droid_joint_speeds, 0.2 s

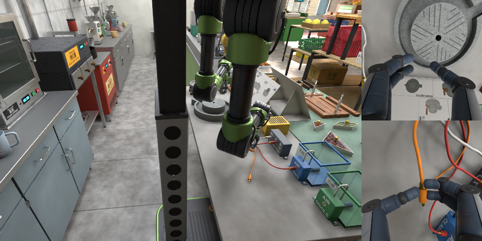R joints -51 -5 93 9 -112 15, 284 54 67, 17 19 -97, 78 57 25, 6, tips 0 -11 126, 12 11 130, -12 13 130. L joints 54 -9 117 -23 -75 -145, 263 545 192, 0 0 -100, 0 100 0, 29, tips 0 24 145, 12 -22 147, -12 -22 147. Torso joints 741. Base. Camera -148 -756 764, 8 85 -52, 100 -10 -1

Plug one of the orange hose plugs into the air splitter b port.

[0.13, 0.47, -0.55, -0.90, -0.02, -1.75, 1.00, 0.000, 0.000, 0.000, 0.000, 0.000, 0.000, 0.000, 0.000, 0.000, 0.00, 0.00, 0.00, 0.00, 0.00, 0.00, 0.77, 0.000, 0.000, 0.000, 0.000, 0.000, 0.000, 0.000, 0.000, 0.000, 0.000, 0.000, 0.000, 0.00]
